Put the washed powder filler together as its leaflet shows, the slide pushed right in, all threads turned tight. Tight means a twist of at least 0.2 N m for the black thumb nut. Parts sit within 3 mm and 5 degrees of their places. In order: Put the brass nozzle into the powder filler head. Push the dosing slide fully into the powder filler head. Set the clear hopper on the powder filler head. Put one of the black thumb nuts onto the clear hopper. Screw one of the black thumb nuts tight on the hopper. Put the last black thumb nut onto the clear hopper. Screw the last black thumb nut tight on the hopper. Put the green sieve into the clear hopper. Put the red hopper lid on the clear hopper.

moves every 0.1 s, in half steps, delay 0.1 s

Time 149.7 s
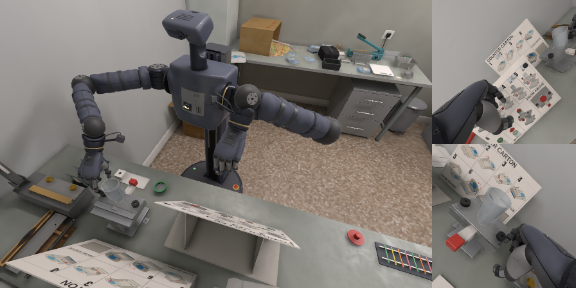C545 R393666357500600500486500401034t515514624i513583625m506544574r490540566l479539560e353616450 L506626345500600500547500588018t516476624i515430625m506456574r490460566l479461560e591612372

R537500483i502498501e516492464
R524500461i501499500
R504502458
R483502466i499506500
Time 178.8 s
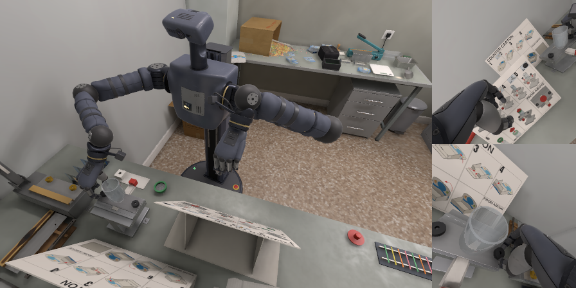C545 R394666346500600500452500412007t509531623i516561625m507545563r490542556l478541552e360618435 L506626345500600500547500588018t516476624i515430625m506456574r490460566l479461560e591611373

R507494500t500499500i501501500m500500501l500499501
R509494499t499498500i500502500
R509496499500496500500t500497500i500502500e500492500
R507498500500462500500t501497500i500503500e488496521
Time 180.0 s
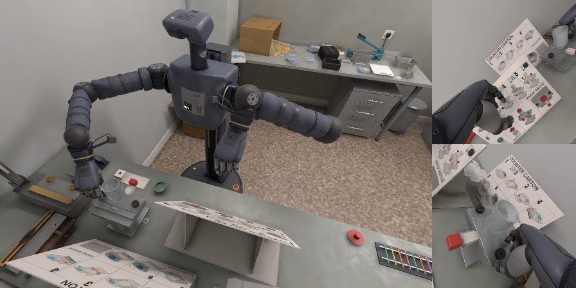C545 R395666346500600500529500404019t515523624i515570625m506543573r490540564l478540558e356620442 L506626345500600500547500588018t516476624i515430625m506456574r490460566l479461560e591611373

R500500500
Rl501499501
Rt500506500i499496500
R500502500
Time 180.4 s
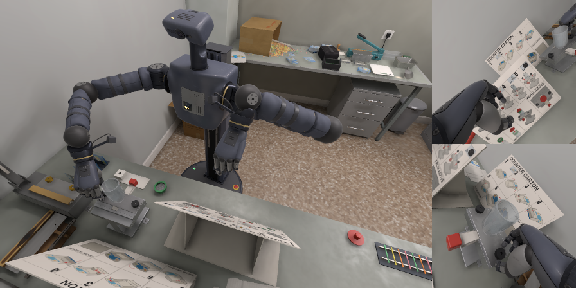C545 R395666346500600500529500404018t515524625i515570625m506543574r490540566l479539560e356620442 L506626345500600500547500588018t516476624i515430625m506456574r490460566l479461560e591611373

R498504501t500506500i500496500
Rt500500499i500495500
R500502500
Rt500499500i500495500
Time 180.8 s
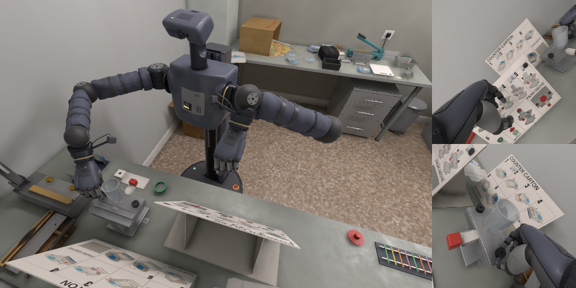C545 R395666346500600500529500404011t515528624i515565625m506543574r490540566l479539560e356620442 L506626345500600500547500588018t516476624i515430625m506456574r490460566l479461560e591611373

Rt501507499i501494498m500500499r500500499l500500499
Rt501516496i502487495m500500497r500500497l500500498
Rt502524492i503480492l501500497
Rm500500497r500500497
R500498500500510500500i503480493m500500497r500500497l501501497
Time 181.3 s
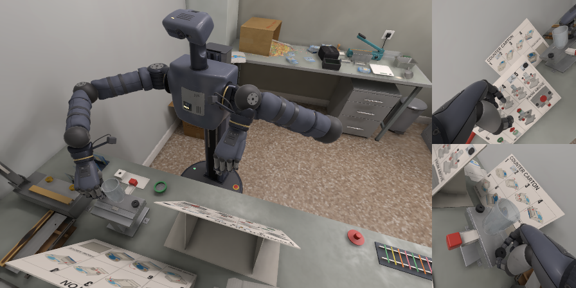C545 R395666346500600500529500404009t515530624i515563625m506543572r490540564l479539558e356620442 L506626345500600500547500588018t516476624i515430625m506456574r490460566l479461560e591611373

R501500502500542500500m500500497r500500497e500500497 Le500500500
R500500500500566500500m500500497r500500497l500500498
R496498501500560500500t505521493m500500497r500500497l500500498
R493498500500550500500
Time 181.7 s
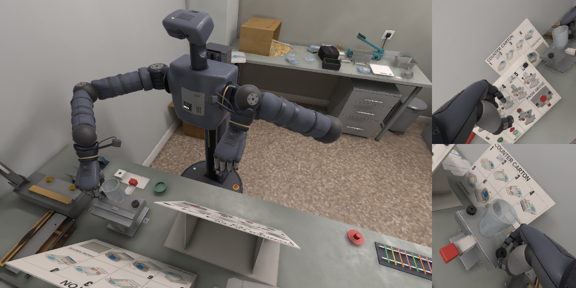C545 R395666346501600500502500400008t510530623i515563625m506544568r491540560l479540555e357620442 L506626345500600500547500588018t516476624i515430625m506456574r490460566l479461560e591611373

R493500500501562502500t510521493m500500497r499501498l500501498
R498500501500570500500
R503498500500546500500
Rt510521493i503483493m500501498r500501499l500501499
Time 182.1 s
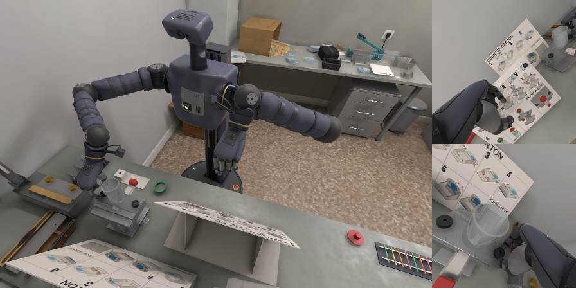C545 R394666346500600500454500411006t510531623i516561625m506544565r490541558l479541552e360619436 L506626345500600500547500588018t516476624i515430625m506456574r490460566l479461560e591611373

hold
hold
R511496495t506514496i502489497
R514494492t500504499i500497499
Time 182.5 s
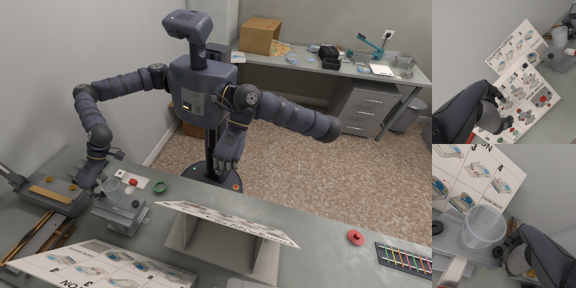C545 R393666347500600500451500413004t513532623i516559624m506545563r490541557l478541551e360619436 L505626345500600500547500588018t516476624i515430625m506456574r490460566l479461560e591611373

R515494494t499499500i500501500m500500501
R514494495499490498500t500498500i500502500
R513496498500456497500t501497500i500502500
R510498500502420499500t503496500i500503500r500500501l500500501e477502536
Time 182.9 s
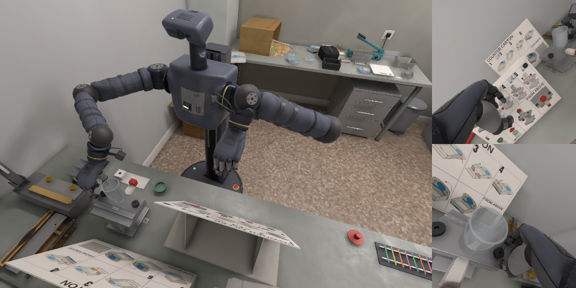C545 R394666346500600500453500412010t509529624i515563625m506545564r490542557l478541551e360619435 L506626345500600500547500588018t516476624i515430625m506456574r490460566l479461560e591611373

R501500502500410500500t505496500i500505500m500499505r500499502l500500503e478496535
R498500501499416498500t505496500i500506500m500500504r500499506l500499503 Le498504497
R497500500499432498500t503498501m500500506r500499504l501498505
R499500498499464498500i499501501m500500506
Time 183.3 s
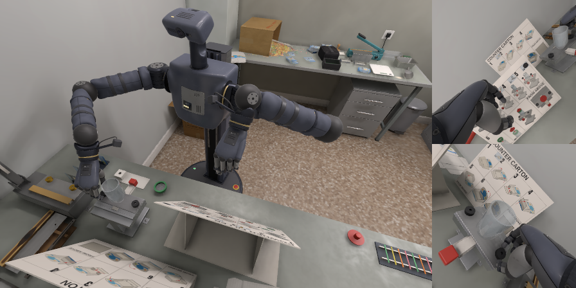C545 R395666346500600501520501402019t514523624i515570625m506544568r490540561l478541554e356620442 L506626345500600500547500588018t516476624i515430625m506456574r490460566l479461560e591611373

R502498499499488498500r500500502l500500502
R501500502i500499500m500500503l500500502
Rr500500502
R498502501t500506500i500494500r500500503l501499502
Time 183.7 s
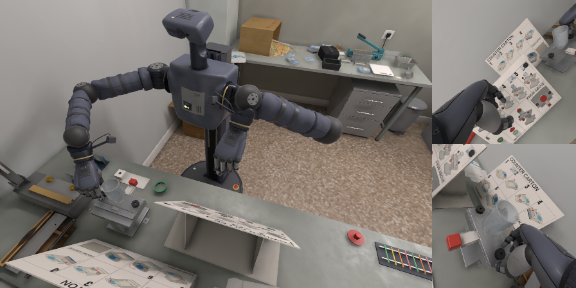C545 R395665346501600500530500405019t515523625i515570626m507544573r490540563l478540558e356621442 L506626345500600500547500588018t516476624i515430625m506456574r490460566l479461560e591611373

R498506501500502500500i500495500
R498508501t500506500i500495500
Rt500505500i500494500
R500500500500500503500t500502499i500497499
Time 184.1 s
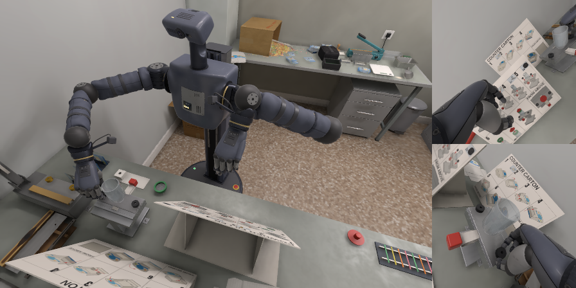C545 R395667346501600500529500404011t515529625i515566626m507544574r490540566l479539560e356621443 L506626345500600500547500588018t516476624i515430625m506456574r490460566l479461560e591611373

Rt501511497i502489497m500500498r500500498l500501498
Rt502519493i503481493m500500497r500500497l500500497
Rt503522492i504478492m500500497r500500497
R498500501500514500500t502522492m500500497r500500497l501500497
